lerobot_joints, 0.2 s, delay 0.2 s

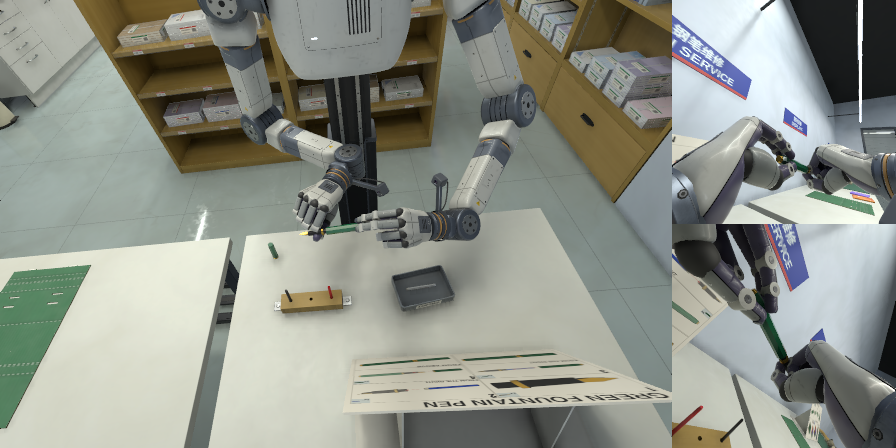R joints -10 7 -48 105 -93 -78 74, 427 -111 193, 63 -52 -58, 61 -14 78, 0, tips 35 64 104, 20 42 63, 6 40 64, -10 38 59, -22 37 55. L joints 12 29 -44 83 -13 54 82, 433 7 233, -6 -99 -13, -55 14 -83, 4, tips 18 -35 124, 24 -52 124, 6 -57 125, -10 -43 56, -22 -42 51. Torso joints 907. Base. Camera 863 4 755, -64 -7 -76, 2 99 -11
{"right_j1.pos": -10.2, "right_j2.pos": 6.7, "right_j3.pos": -48.4, "right_j4.pos": 104.9, "right_j5.pos": -92.9, "right_j6.pos": -78.3, "right_j7.pos": 73.9, "right_grip.pos": 0, "right_thumb_x.pos": 34.6, "right_thumb_y.pos": 64.0, "right_thumb_z.pos": 103.8, "right_index_x.pos": 20.4, "right_index_y.pos": 41.6, "right_index_z.pos": 63.3, "right_middle_x.pos": 5.6, "right_middle_y.pos": 39.8, "right_middle_z.pos": 63.8, "right_ring_x.pos": -10.1, "right_ring_y.pos": 37.8, "right_ring_z.pos": 58.6, "right_little_x.pos": -22.0, "right_little_y.pos": 37.2, "right_little_z.pos": 54.7, "left_j1.pos": 12.0, "left_j2.pos": 29.2, "left_j3.pos": -44.5, "left_j4.pos": 83.0, "left_j5.pos": -12.7, "left_j6.pos": 54.0, "left_j7.pos": 82.2, "left_grip.pos": 4, "left_thumb_x.pos": 18.1, "left_thumb_y.pos": -35.3, "left_thumb_z.pos": 124.0, "left_index_x.pos": 23.7, "left_index_y.pos": -51.7, "left_index_z.pos": 124.5, "left_middle_x.pos": 6.2, "left_middle_y.pos": -56.9, "left_middle_z.pos": 125.3, "left_ring_x.pos": -10.1, "left_ring_y.pos": -43.0, "left_ring_z.pos": 56.0, "left_little_x.pos": -21.8, "left_little_y.pos": -41.5, "left_little_z.pos": 51.2, "t1.pos": 906.8, "forward.pos": 0.0, "left.pos": 0.0, "turn_left.pos": 0.0}

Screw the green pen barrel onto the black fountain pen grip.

{"right_j1.pos": -10.2, "right_j2.pos": 6.6, "right_j3.pos": -48.5, "right_j4.pos": 104.7, "right_j5.pos": -93.2, "right_j6.pos": -78.4, "right_j7.pos": 73.9, "right_grip.pos": 0, "right_thumb_x.pos": 30.4, "right_thumb_y.pos": 79.7, "right_thumb_z.pos": 83.5, "right_index_x.pos": 19.4, "right_index_y.pos": 40.5, "right_index_z.pos": 60.7, "right_middle_x.pos": 5.6, "right_middle_y.pos": 39.8, "right_middle_z.pos": 63.7, "right_ring_x.pos": -10.2, "right_ring_y.pos": 37.9, "right_ring_z.pos": 58.6, "right_little_x.pos": -21.5, "right_little_y.pos": 37.2, "right_little_z.pos": 54.8, "left_j1.pos": 26.0, "left_j2.pos": 19.9, "left_j3.pos": -44.2, "left_j4.pos": 61.4, "left_j5.pos": -29.1, "left_j6.pos": 91.6, "left_j7.pos": 45.8, "left_grip.pos": 0, "left_thumb_x.pos": 19.1, "left_thumb_y.pos": -51.3, "left_thumb_z.pos": 118.0, "left_index_x.pos": 22.2, "left_index_y.pos": -46.5, "left_index_z.pos": 122.1, "left_middle_x.pos": 5.6, "left_middle_y.pos": -46.5, "left_middle_z.pos": 120.7, "left_ring_x.pos": -10.2, "left_ring_y.pos": -43.3, "left_ring_z.pos": 55.8, "left_little_x.pos": -21.4, "left_little_y.pos": -41.5, "left_little_z.pos": 51.2, "t1.pos": 906.8, "forward.pos": 0.0, "left.pos": 0.0, "turn_left.pos": 0.0}
